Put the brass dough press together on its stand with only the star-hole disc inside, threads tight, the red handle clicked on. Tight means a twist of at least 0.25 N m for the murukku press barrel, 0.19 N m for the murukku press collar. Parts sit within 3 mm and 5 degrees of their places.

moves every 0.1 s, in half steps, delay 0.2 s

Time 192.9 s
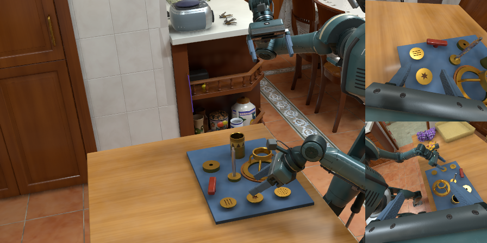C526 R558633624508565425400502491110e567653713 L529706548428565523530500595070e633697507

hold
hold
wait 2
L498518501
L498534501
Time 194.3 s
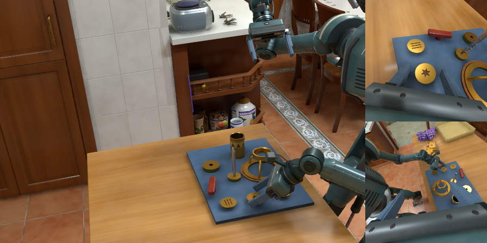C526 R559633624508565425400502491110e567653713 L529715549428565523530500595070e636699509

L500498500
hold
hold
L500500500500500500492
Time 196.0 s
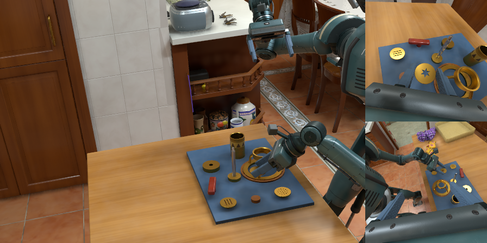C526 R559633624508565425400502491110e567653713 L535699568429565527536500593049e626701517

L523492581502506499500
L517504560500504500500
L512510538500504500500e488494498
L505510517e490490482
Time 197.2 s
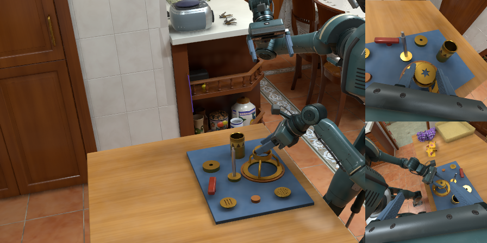C526 R559633624508565425400502491110e567653713 L540698590431565532541500591049e619701523

hold
hold
L500500500500500500500
hold
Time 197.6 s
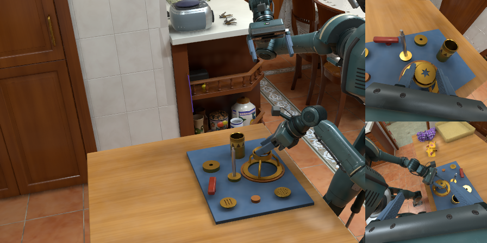C526 R559633624508565425400502491110e567653713 L540699590431565531541500591049e619701522

hold
hold
L500500500500500500510
hold
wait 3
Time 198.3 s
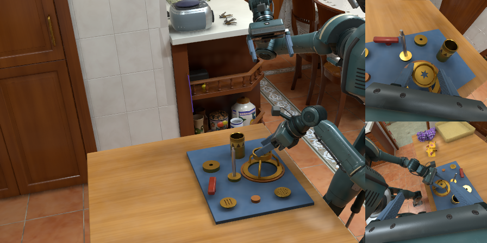C526 R559633624508565425400502491110e567653713 L540699590431565531541500591059e619701522

hold
R486524497510506498464 L502476499
R471550493521512498500 L506450493500504500500
R459570491529516496500 L517436473503512501500
R454578489533518497500 L531436450503520503500
R453580487535518496500 L540436435502524506500
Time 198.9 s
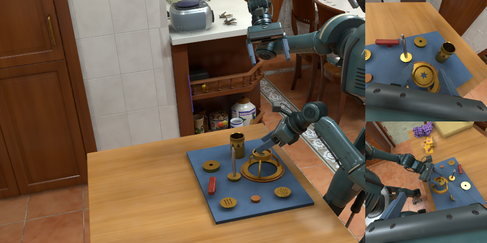C526 R554640623505572431400504497091e566653711 L541692589431565533543500590059e616698519

R452580490535520496500 L542436430502524506531
R453580492535520496500 L542438430504526505500
R453580492535520496500 L543438432504526505500
R453578492533520497500 L543438432504526505500e557452435
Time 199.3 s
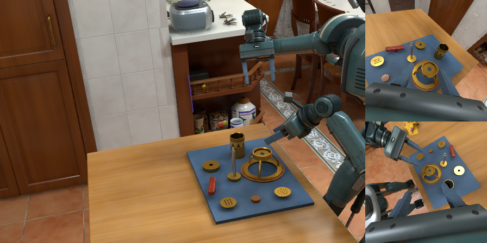C526 R543659621500589453401507514074e561653705 L551676573436561548560500580072e624689502

R453578492533520497500e478488464 L542442435503524503500e555456446
R454578493535520496500e477484460 L538448445503522503500e548464460
R454576493535518496500e475480456 L529458455503518503500
R456576493533518497500e477488451 L520472470503512501500
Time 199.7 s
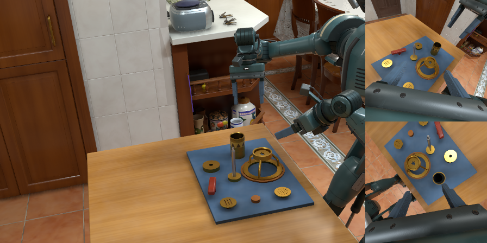C526 R534674619498596474404506528074e556652696 L558665561443558558571500570090e635680490

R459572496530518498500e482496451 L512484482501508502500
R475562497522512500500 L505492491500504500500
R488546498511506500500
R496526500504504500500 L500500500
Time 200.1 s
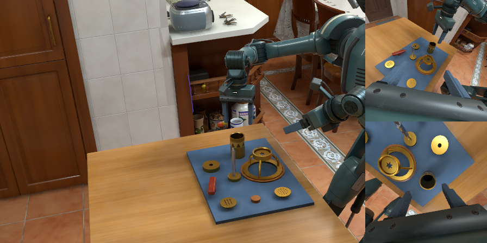C526 R526689618499600497409501541074e552651687 L562659555447556564577501564090e639677487

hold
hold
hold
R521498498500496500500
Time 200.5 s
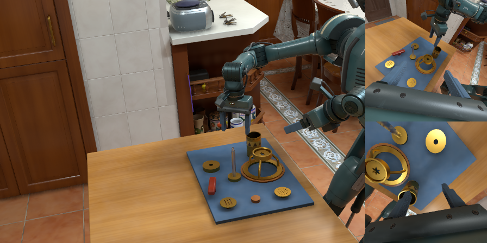C526 R525694618500600500410499543074e552652686 L562659555447556564577500564090e639677487

R539498494500492500500
R550498494500492500500
R550498494500492500500e501494508
R542500496e499486509
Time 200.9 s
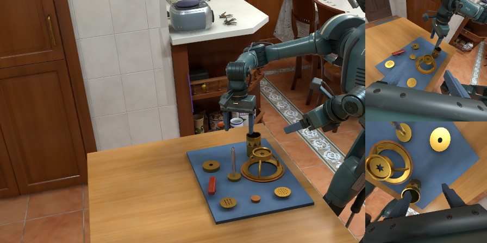C526 R531694617499600500408499539074e553653687 L562659555447556564577500564090e639677487

R529498496500496500500e498484505
R514500498e498490501
hold
hold
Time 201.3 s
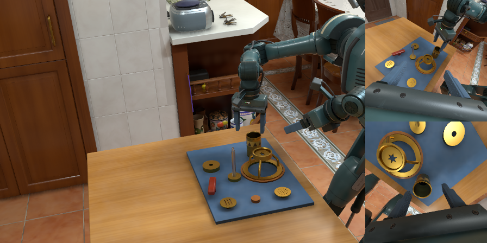C526 R538693616499600500407499536074e552650688 L562659555447556564577500564090e638677487

hold
R508520499
R514540498
R511546500
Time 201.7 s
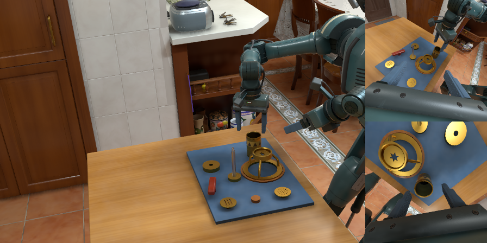C526 R538695616499600500407499536074e552651688 L562659555447556564577500564090e638677487

R503538501
R500524500
hold
hold
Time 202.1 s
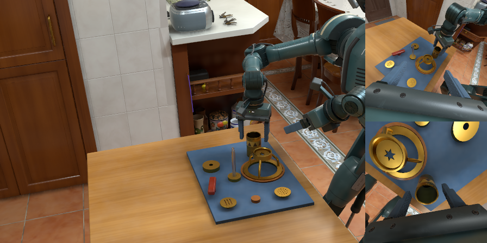C526 R540703616499600500407499536074e554655689 L562659555447556564577500564090e638677487

R500500500499500498465
hold
R500500500500500500500
hold
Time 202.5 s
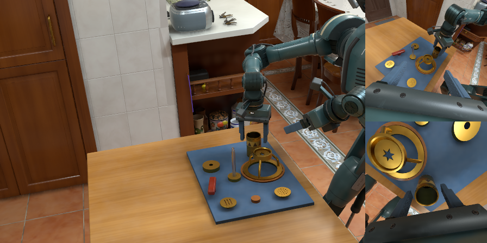C526 R540703616500600500407500536060e554655689 L562659555447556564577500564090e638677487

hold
hold
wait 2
R502472499500496500500
R500446496500490500500
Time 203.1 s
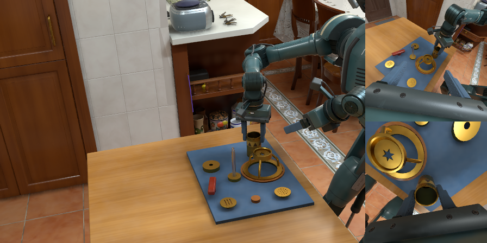C526 R540703616499600500407499536050e554655689 L562659555447556564577500564090e638677487

R501436487500478500500
R504446479500468500500
R503452475500464500500
R502458473500464500500e488468477
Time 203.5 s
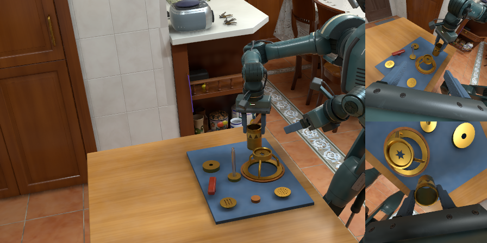C526 R540692613499600500402499522050e551650686 L562659555447556564577500564090e638677487

R503464471500462500500e488458471
R505470470500462500500e489464470
R506476467500464500500e491476469
R506482463500464500500
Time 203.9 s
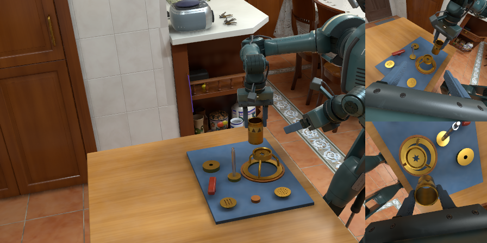C526 R541684607499600500400499494050e549642680 L562659555447556564577500564090e639677487

R504486459500462500500
R506490456500462500500
R507496454500464500500
R507500454500464500500
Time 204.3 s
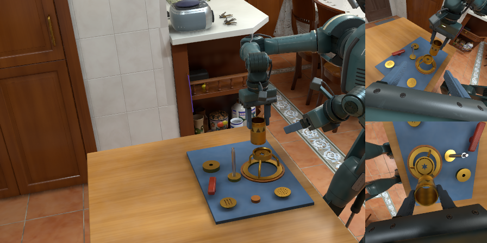C526 R542681599500600500406500467050e548640672 L562659555447556564577500564090e638677487

R505504461500468500500
R505508470500474500500
R502506484500484500500
hold
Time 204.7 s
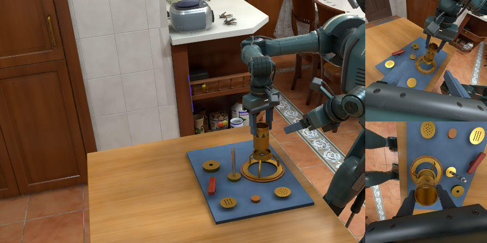C526 R543683590500600500417500445050e547640664 L562659555447556564577500564090e638677487

hold
hold
R500506500
R500512500497500499500
R500514500
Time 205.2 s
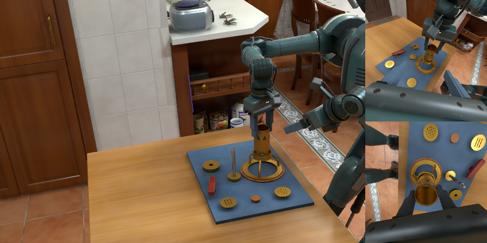C526 R543683590500600500417500444050e547640663 L562659555447556564577500564090e638677487

R500512500
R500508500
hold
hold
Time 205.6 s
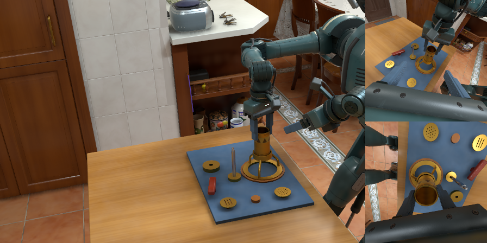C526 R543685590500600499417500444050e547642664 L562659555447556564577500564090e638677487

R498502501500542500500 L495520509500500500460
R498502501500586500500 L493544518499500498460
R501502502500606500500 L487564527497500499460
R501502502500606500500 L485576532497500499460
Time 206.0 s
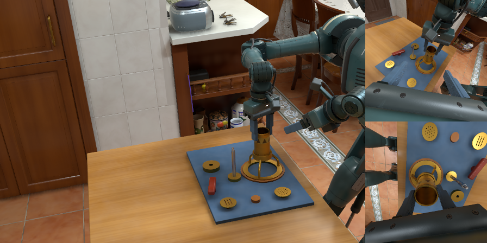C526 R543685590500600499408500461050e547642664 L562662556447556564577500564079e639679489

R501502502500606500500 L484584535497500499460
R501502502500606500500 L485588537497500497460
R501502502500606500500 L483588537497502497467
R502502499498608501500 L483588537
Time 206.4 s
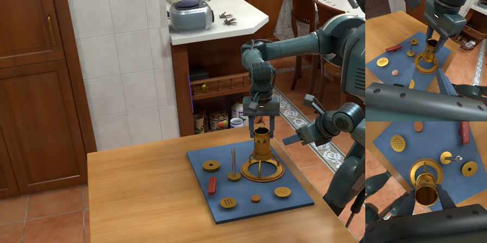C526 R543686590500600499407500537050e547643664 L559679563448558563577500564043e641687494

R502502499498608501500 L481588538499500498500
R502502499498606501500e499490503 L480586539497500497500
R502502499500606500500 L478574540
R502502499500606500500 L476558536
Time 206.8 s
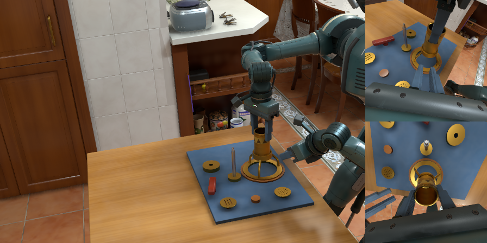C526 R543686590500600499460501592050e547643664 L555698571450560562578500563014e642694502

R502502499498606501500 L478540529
R502502499498606501500 L481526521
R504502498498606501500 L489512511
R503502497498606501500
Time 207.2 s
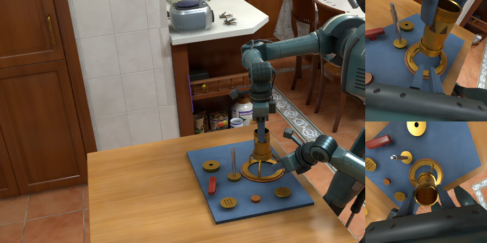C526 R543686590501600500535500594050e547643664 L550709579451561562578500562014e639699508

R503502497498606501500
R501502497498600501500 L502500499
R501502497500564500500
hold
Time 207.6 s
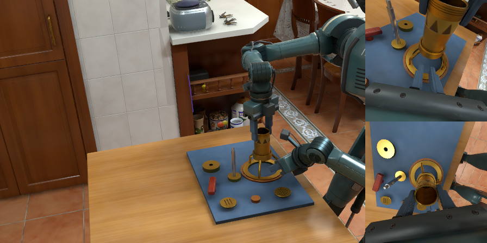C526 R543686590501600499594499535050e548645663 L549710579450561562578500563014e638699509

R501502497501504502500
hold
hold
R500498500500500500500
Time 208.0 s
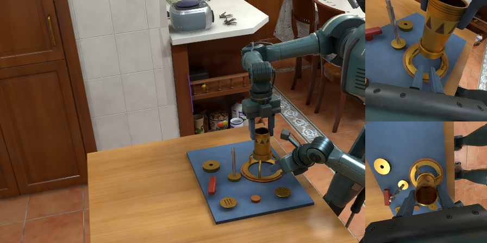C526 R543686590501600500597499524050e548645663 L550710579450561562578500563014e638699509

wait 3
R500500500500500500510
R500500500500500500509
hold
hold
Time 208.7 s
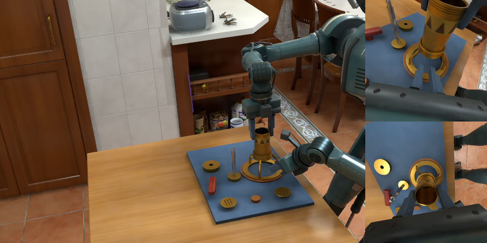C526 R543686590501600499597499523059e548645663 L550710579450561562578500563014e638699509

R500500500500496500500
R499502498500460500500 L500506500
R501502497500416500500 L502514499
R502502499500392500500 L503518501
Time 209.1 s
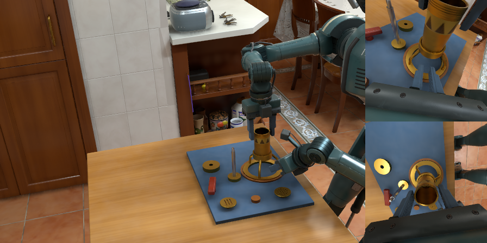C526 R543686590501600499594500534059e548645663 L550711579450561562578500563014e639699509

R500500500500388500500 L503518501
R498500501500386500500 L500516500
R500500500500386500500 L499516498
R500502500500386500500 L500514500
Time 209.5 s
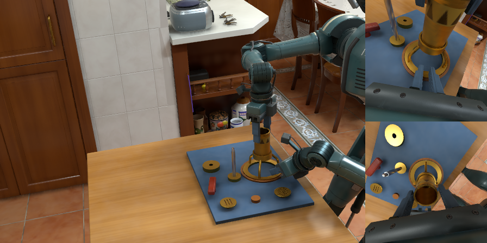C526 R543686590501600500541500591059e547643663 L550714579451561562578500562014e640700509

R500500500500386500500 L500516500
R498500501500386500500 L500518500
R498500501500386500500
R498502501500386500500
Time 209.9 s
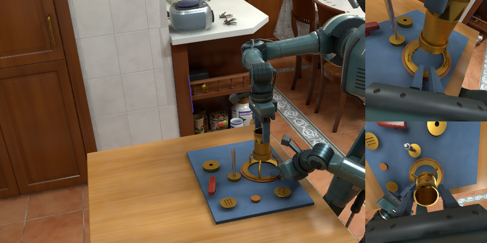C526 R543686590500600499460501592059e547642664 L550715580449560562578501563014e641700509

R499500498500386500500
R499500498500386500500
R497500499500386500500
R498500501502386499500
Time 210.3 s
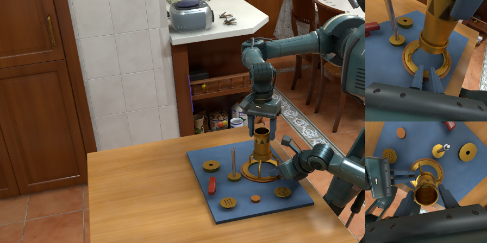C526 R543686590500600499406500533059e547641664 L550715580449559562578501563014e641700509

R498500501502386499500
R500500500500386500500
R498502501500386500500
R498502501500386500500
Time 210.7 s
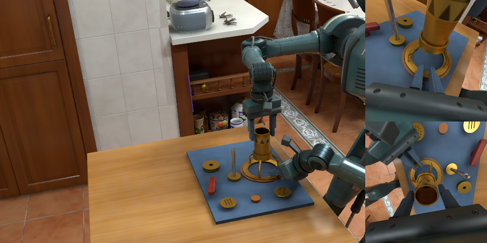C526 R543686590500600499412500452059e547640664 L550715580449559562578501563014e641700509

R497500499502386499500
R499500498502386499500
R499500498502386499500
R498500501500386500500
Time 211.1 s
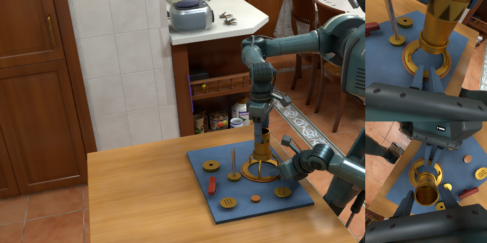C526 R543686590500600499476499403059e547639664 L550715580449559562578501563014e641700509

R498500501500386500500
R498502501500386500500
R499502498502386499500
R497500499502386499500
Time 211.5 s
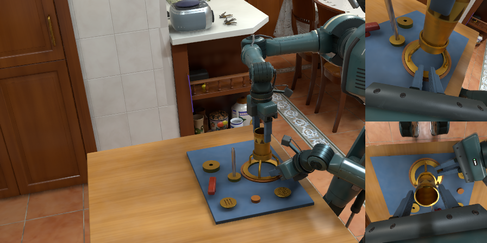C526 R543686590500600499555499417059e547638665 L550715580449559562578501563014e641700509

R497500499502388499500
R498500501500424500500
R500500500500468500500
hold
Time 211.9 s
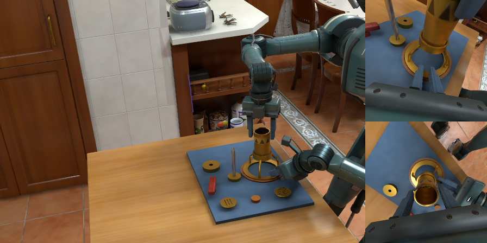C526 R543686590500600499597500475059e547638664 L550715580449559562578501563014e641700509

R499502498500500500480
hold
hold
hold
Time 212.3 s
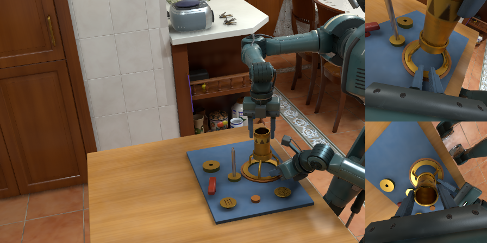C526 R543686590500600499597500478050e547638664 L550715580449559562578501563014e641700509

R498500501500502500500
R498500501500538500500
R498502501500582500500
R500502500500608500500
R500502500500612500500
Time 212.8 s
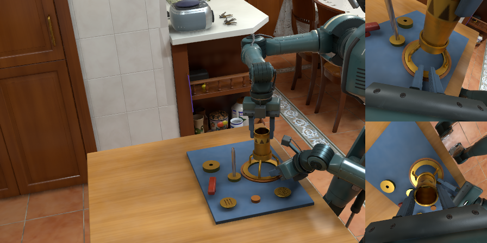C526 R543686590500600499592500460049e547638664 L550715580449559562578501563014e641700509

R498502501500614500500
R498500501498614501500
R498500501498614501500
R498500501498614501500
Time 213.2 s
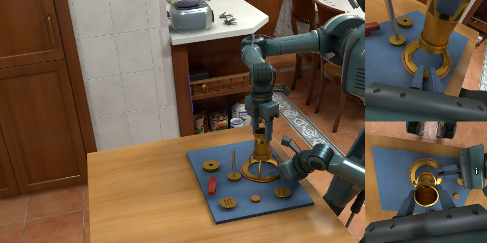C526 R543686590500600500524500403049e547638664 L550715580449559562578501563014e641700509

R498500501498614501500
R498500501498614501500
R498500501498616501500
R498500501498616501500
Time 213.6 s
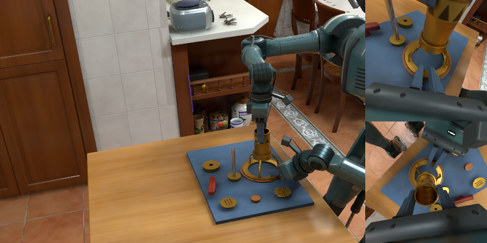C526 R543686590500600500454500411049e547639664 L550715580449559562578501563014e641700509

R498500501498614501500
R498500501499614503500
R498500501499614503500
R500500500499614503500
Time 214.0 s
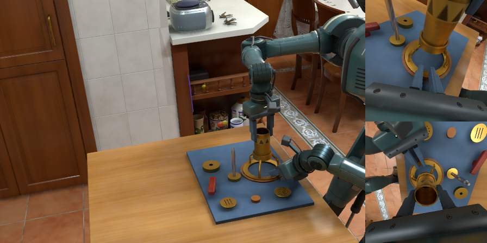C526 R543686590501600500403501475049e547640664 L550715580449559562578501563014e641700509

R500500500499614503500
R500500500499614503500
R500500500501614502500
R500500500501614502500
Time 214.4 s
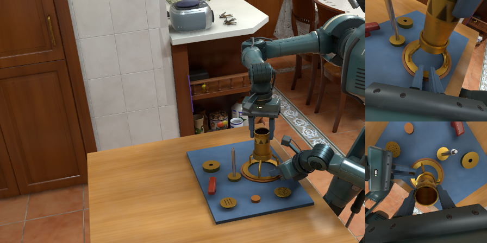C526 R543686590501600499422501563049e547641664 L550715580449559562578501563014e641700509

R500500500501614502500
R500500500501614502500
R500500500500614500500
R499500498500614500500
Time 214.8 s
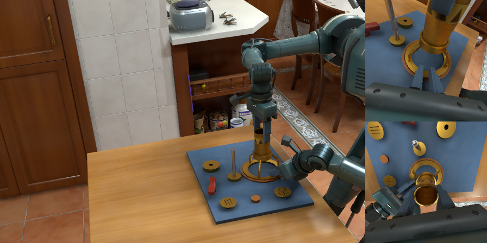C526 R543686590500600499494501600049e547642664 L550715580449559562578501563014e641700509

R499500498500614500500
R499500498500614500500
R499500498500614500500e502516499
R499500498500612500500
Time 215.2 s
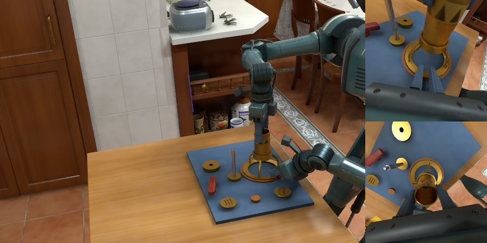C526 R543686590500600499569500572049e547643664 L550715580449559562578501563014e641700509

R499500498500578500500
R499500498500534500500
hold
hold
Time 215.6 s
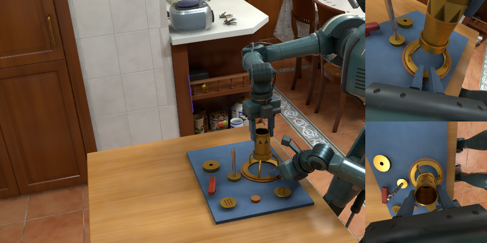C526 R543686590500600499597500525049e548646663 L550715580449559562578501563014e641700509

R499500498500500500510
hold
hold
hold
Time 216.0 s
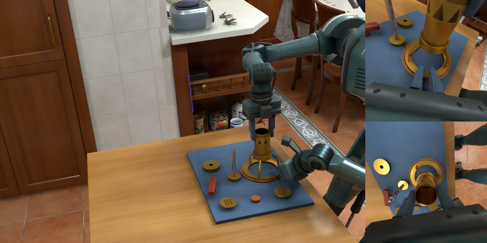C526 R543686590500600499597500524059e548645663 L550715580449559562578501563014e641700509

R498502501500496500500
R498502501500462500500
R498502501500418500500
R500500500500392500500
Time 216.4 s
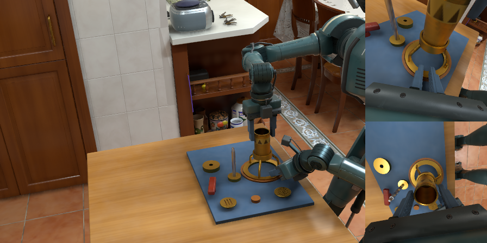C526 R543686590500600499594500534059e548645663 L550715580449559562578501563014e641700509

R500500500502388499500
R497500499502386499500
R497502499500386500500
R497502499500386500500
